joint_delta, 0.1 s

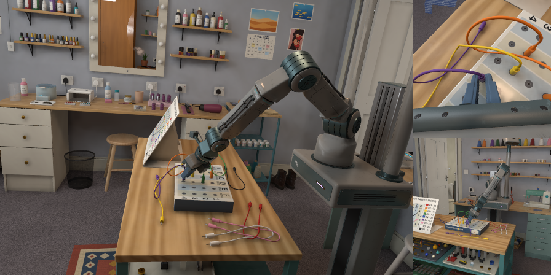R joints -36 57 -40 108 -2 6 68, 617 -54 883, 38 -45 -81, -77 -64 0, 11. Torso joints 589. Base. Camera 774 1092 1393, -18 -94 -29, -98 16 9

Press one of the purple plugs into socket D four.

R502501502499500501499489 B500500500
